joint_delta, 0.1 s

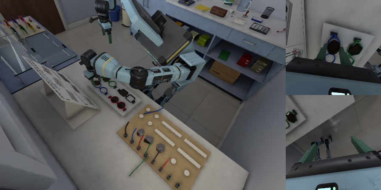R joints 22 132 40 117 134 -86 46, 401 -278 204, 0 0 -100, 0 -100 0, 110. L joints 135 -3 -90 57 -83 95 -13, 597 -41 53, 0 1 -100, -96 -29 0, 38. Torso joints 251. Base. Camera 702 662 793, -35 -49 -80, -85 52 6

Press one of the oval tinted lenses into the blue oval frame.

L490504495510495490505495
